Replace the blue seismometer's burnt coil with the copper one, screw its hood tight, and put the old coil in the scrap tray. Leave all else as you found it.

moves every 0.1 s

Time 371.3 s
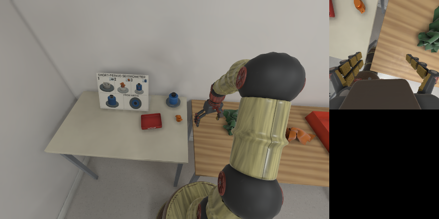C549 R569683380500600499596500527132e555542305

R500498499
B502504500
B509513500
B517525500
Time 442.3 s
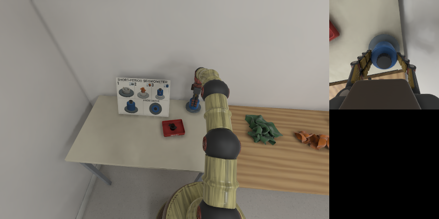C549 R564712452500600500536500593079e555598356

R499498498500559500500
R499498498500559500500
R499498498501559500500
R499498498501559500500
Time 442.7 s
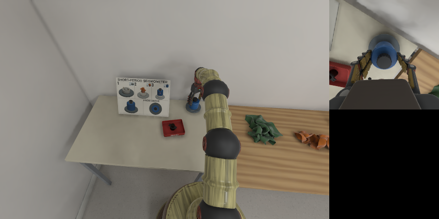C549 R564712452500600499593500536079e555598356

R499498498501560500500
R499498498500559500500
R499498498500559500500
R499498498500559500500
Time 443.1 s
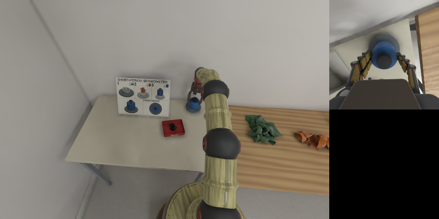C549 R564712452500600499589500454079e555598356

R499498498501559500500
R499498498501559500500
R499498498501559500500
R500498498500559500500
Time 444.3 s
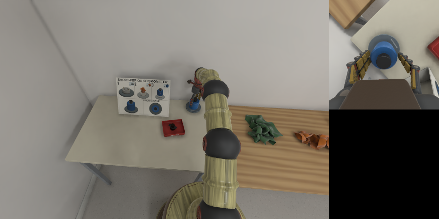C549 R564712452500600500436500423091e555598356

hold
hold
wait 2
R500498498500496500500
R500498498500476500500
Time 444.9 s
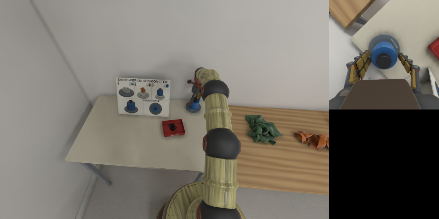C549 R564712452500600500438500422091e555598356

R500498498500455500500
R499498498500443500500
R499498498500441500500
R499498499500441500500
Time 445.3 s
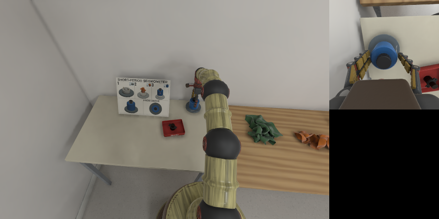C549 R564712452500600500504500400091e555598356

R500498499500441500500
R500498498500441499500
R499498498500441499500
R499497498500441500500
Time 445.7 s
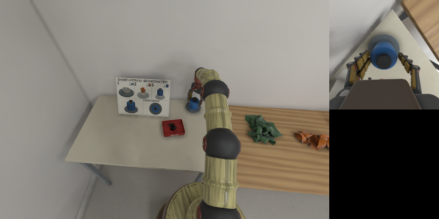C549 R564712452500600500577499436091e555598356

R499497499500441500500
R500498499500441500500
R499498498500441500500
R500498498500441500500
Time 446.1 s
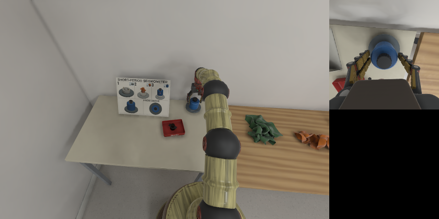C549 R564712452500600499599500514091e555599356

R500498498500441500500
R499498499500441500500
R499498499500441500479
R499498499501441500500
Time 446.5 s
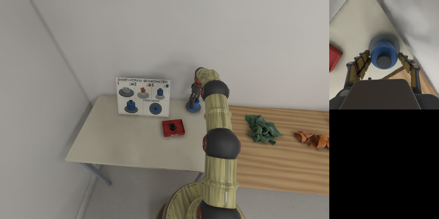C549 R564712452500600499556501583091e555599357

R499498498501445500500
R499498498500464499500
R499498498500485499500
hold
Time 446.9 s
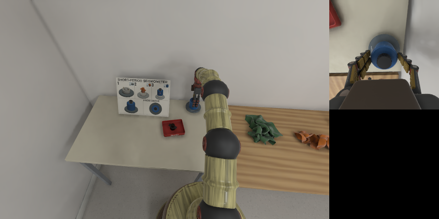C549 R564712452500600499506501600084e555599357

R500498498500505500500
R500498498500524500500
R500498498500545500500
R500498498500557500500
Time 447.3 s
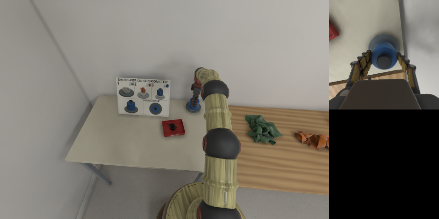C549 R564712452500600500526500597079e555599356

R500498498500559500500
R500498498501559500500
R500498498501559500500
R500498498501559500500
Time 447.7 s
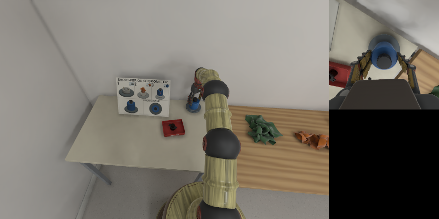C549 R564712452500600500593500536079e555599356

R499498498500559500500
R499498498500559500500
R499498498500559500500
R499498498500559500500
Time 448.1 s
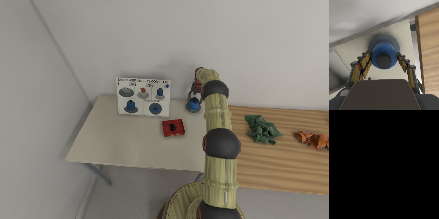C549 R564713452500600499589500455079e555599356

R499498498501560500500
R499498498501560500500
R499498498501559500500
R499498498501559500500
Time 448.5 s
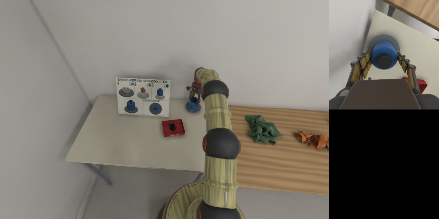C549 R564713452500600499526499403079e555599356

R499498498501559500500
R499498498501559500500
R499498498501555500514
R499498498501536500512
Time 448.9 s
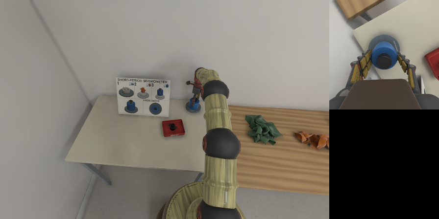C549 R564713452500600499447499415079e555599356

hold
hold
hold
hold
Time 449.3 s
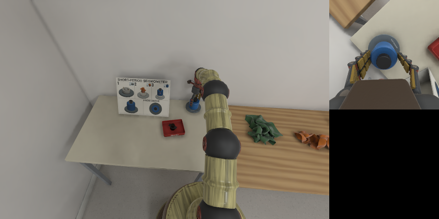C549 R564713452500600500437500422091e555599356

hold
hold
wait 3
R500497498500496500500
R500497499500477500500
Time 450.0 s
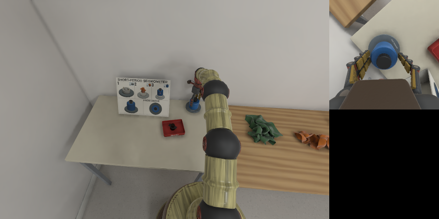C549 R564713452500600500441500419091e555599356

R499498499500456500500
R499498498500443500500
R499498498500441500500
R500497498500441500500
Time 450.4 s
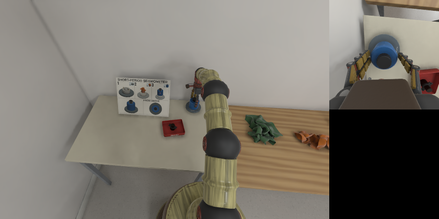C549 R564712452500600500515500401091e555599356

R500498498500441500500
R499498498500441500500
R499498499500441500500
R499498499500441500500
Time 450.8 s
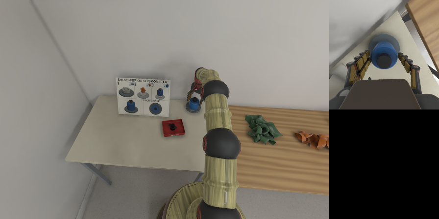C549 R564712452500600499583500445091e555599356

R500498499500441499500
R500498498501441499500
R499498498500441500500
R499498498500441500500
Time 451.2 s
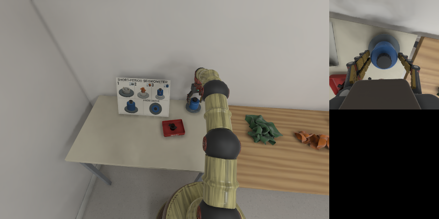C549 R564712452500600499597500525091e555598356

R499498499500441500500
R499498498500441500500
R500498498500441500479
R500498498500441500500
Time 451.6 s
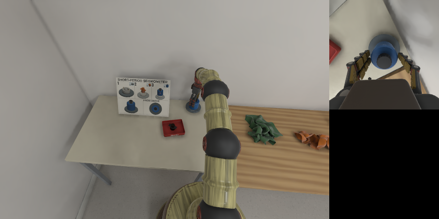C549 R564713452500600499546501589091e556599356

R499498499500445500500
R499498499501464500500
R499498498501485500500
hold
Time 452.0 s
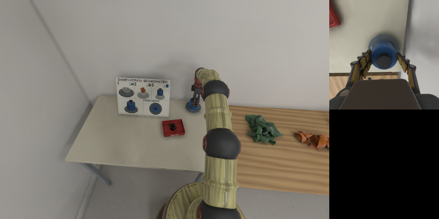C549 R564713452500600500505500600079e556599356

R499497498500504500500
R499497498500524500500
R499497498500545500500
R499497498500557500500
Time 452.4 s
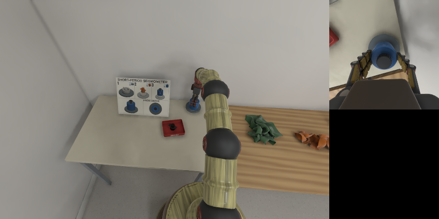C549 R564713452500600500545500589079e555598356

R499498498500559500500
R499498498500559500500
R499498498500559500500
R499498498500559500500
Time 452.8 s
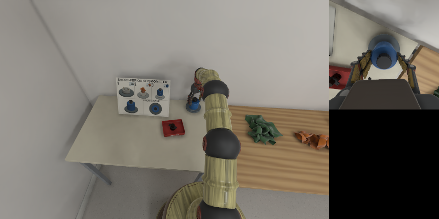C549 R564713452500600500596500527079e555599356

R499498498500559500500
R499498498500559500500
R499498498500559500500
R499498498501559500500
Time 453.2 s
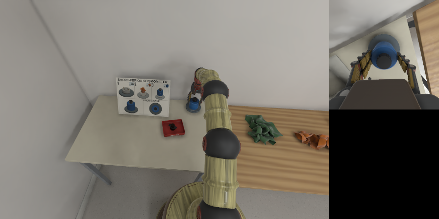C549 R564713452500600499584499446079e555599356

R499498498501560500500
R499498499501560500500
R500498499500559501500
R500498499501559501500
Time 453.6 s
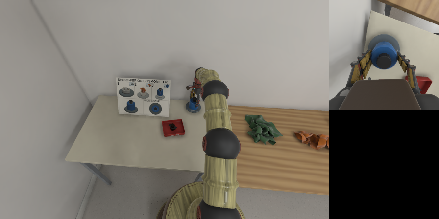C549 R564713452500600499517499401079e555599357

R500498498501559500500
R500498498501559499500
R500498498501555499514
R500497498501536500512
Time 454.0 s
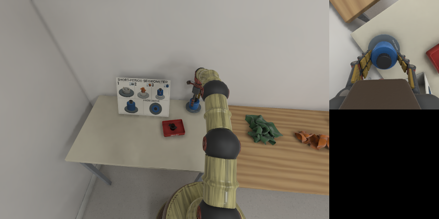C549 R564713452500600499441499419079e556599356

hold
hold
R499498499500499499500
hold
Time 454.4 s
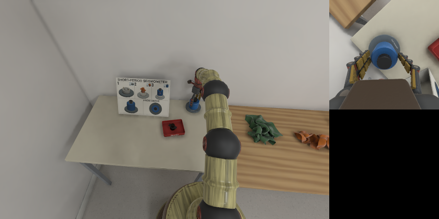C549 R564713452500600500437500422091e555599357

R498499499
hold
hold
hold
hold
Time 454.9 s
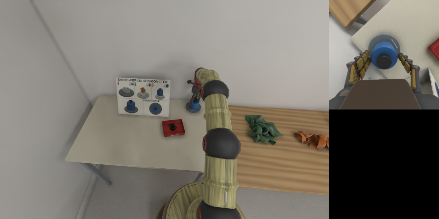C549 R564713452500600500438500422091e555599357

R499498498500497500500
R499498498500479500500
R499498498500459500500
R500497498500448500500
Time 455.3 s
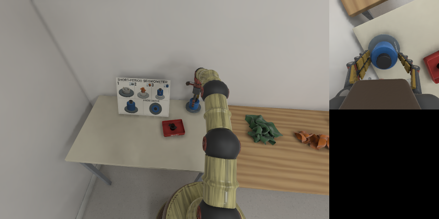C549 R564713452500600499471500404091e555599356

R500498498500446500500
R500498499500445500500
R499498499500445500500
R499497499500446500500
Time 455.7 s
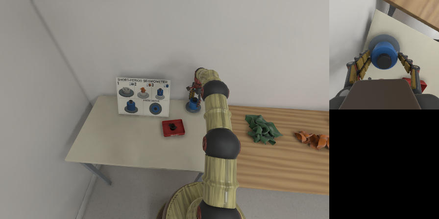C549 R564713452500600499546500411091e555599356

R499498498500446500500
R499498498500446500500
R500498498500446500500
R500498498500446500500
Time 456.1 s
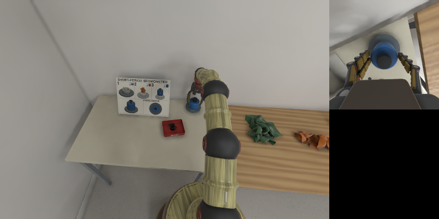C549 R564713452500600499595500468091e555599357

R500498498500446500500
R499498498500446500500
R499498499501446500500
R499498499501446500500
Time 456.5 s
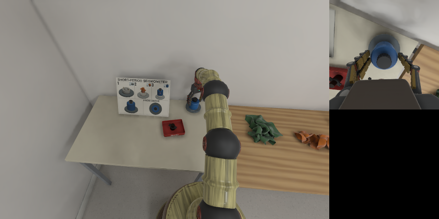C549 R564713452500600500591500542091e556599356

R499498498500446500500
R499497498500446499500
R499498499500446499479
R499498499500446500500
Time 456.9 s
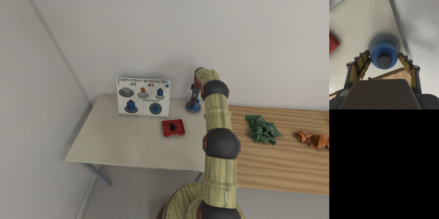C549 R564713452500600499536500593091e555599356

R500498498500449500500
R500498498501467500500
R500498498501486500500
R499498498500498500480
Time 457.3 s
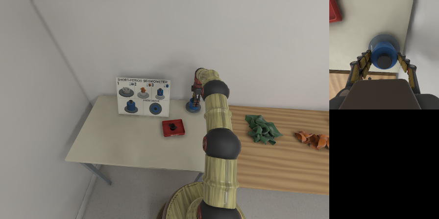C549 R564713452500600500497500600079e555598356

R499498499500504500500
R499498498500524500500
R499498498500545500500
R499498498500557500500
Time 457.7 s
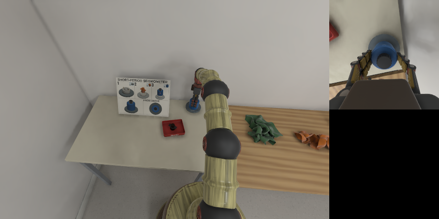C549 R564713452500600500538500593079e555599356

R499498498500559500500
R499499498500559500500
R499499498500559501500
R499499498500559501500
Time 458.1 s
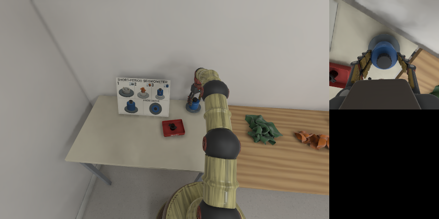C549 R564713452500600500594500534079e555599357

R499499498500559501500
R499499499500559501500
R499499499500559501500
R500499499501559500500
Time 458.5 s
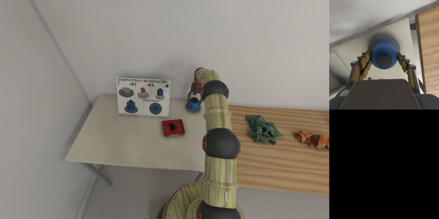C549 R564713452500600499589499454079e555599357

R500500498501559500500
R500500498501559500500
R500500498501558501500
R500500498501552501500
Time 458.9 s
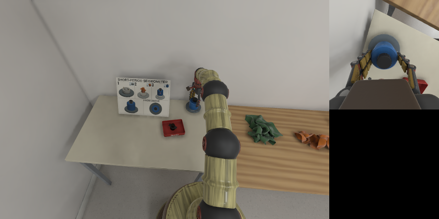C549 R564713452500600499527499404079e555599357

R500500498501545500500
R500500498501535500500
R499500498501526500500
R498500498501515500500
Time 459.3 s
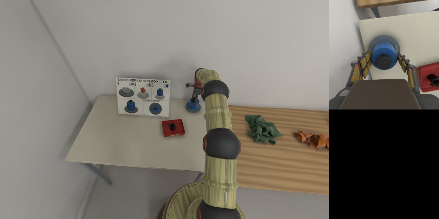C549 R564713452500600500484500401079e555599357

hold
R498499499499504500500
hold
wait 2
R499498498500500500500
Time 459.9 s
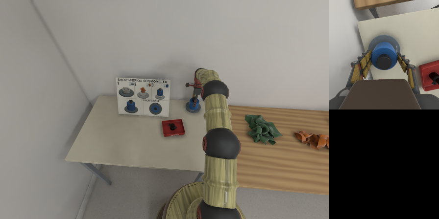C549 R564713452500600500482500402078e555599357

hold
hold
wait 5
R498498498500501500532
R498499499500503500500
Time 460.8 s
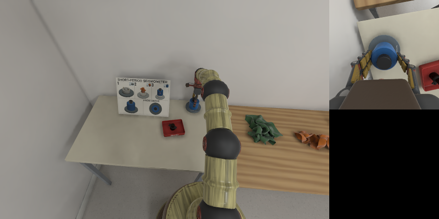C549 R564713452500600500482500402078e555599356

hold
hold
hold
hold
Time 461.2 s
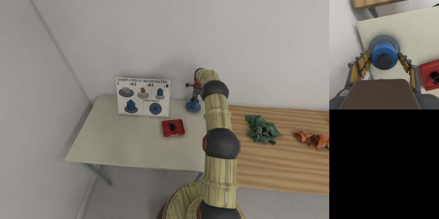C549 R564714452500600500480500402091e555599357

R499493498
R500487498
R500477498
R500469498
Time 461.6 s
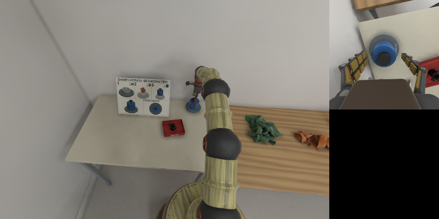C549 R564708452500600500480500402110e555596355

R499460499
R499454499
R499457498
R500463498
